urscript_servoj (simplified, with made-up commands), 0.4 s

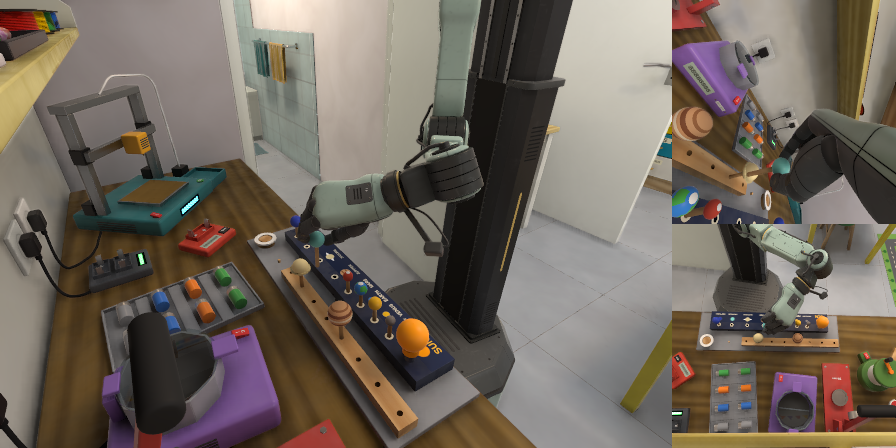R joints -54 18 88 -67 -97 38, 539 267 163, 20 -62 -76, 94 -9 32, 11, tips 20 34 149, 21 77 150, 8 53 81, -13 49 73. Torso joints 694. Camera 711 796 520, -32 -80 -51, -92 38 -2
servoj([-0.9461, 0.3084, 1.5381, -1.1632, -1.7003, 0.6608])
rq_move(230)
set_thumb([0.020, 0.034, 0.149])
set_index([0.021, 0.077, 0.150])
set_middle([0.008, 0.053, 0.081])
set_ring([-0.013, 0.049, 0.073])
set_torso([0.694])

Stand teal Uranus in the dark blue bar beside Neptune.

servoj([-0.8400, 0.0716, 1.8469, -1.1343, -1.5961, 0.5303])
rq_move(255)
set_thumb([0.020, 0.038, 0.148])
set_index([0.021, 0.073, 0.149])
set_middle([0.008, 0.053, 0.082])
